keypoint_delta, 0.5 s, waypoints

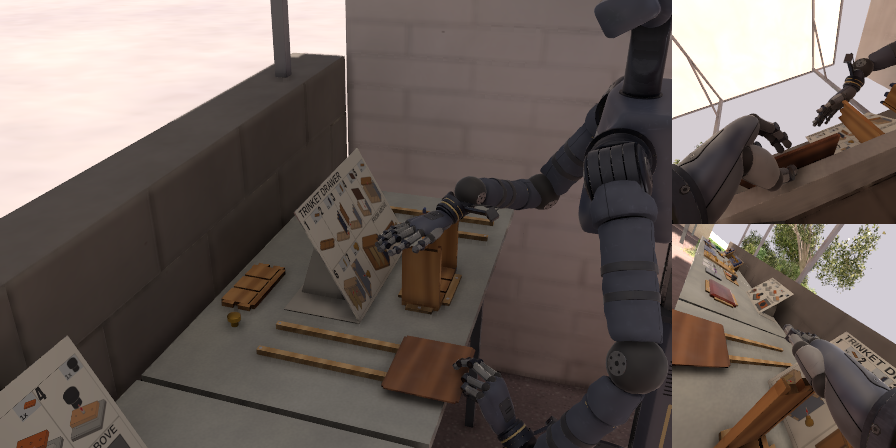R 156 816 1418, -36 89 -27, -74 -45 -49, 28, tips 55 104 74, 26 141 100, 4 154 102, -18 144 97, -40 122 85. L 229 928 1167, -71 0 71, 0 100 0, 26, tips 15 -26 125, 24 -67 125, 6 -67 125, -10 -40 66, -22 -39 60. Base. Camera 946, -1 45 89, 100 3 0

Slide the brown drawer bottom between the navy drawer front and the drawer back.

R500500500497498498504502502t501500500i500503496r500500500l500500500 L500500500501486499501514499t500491500i500507500m500507500r499500500l501501500
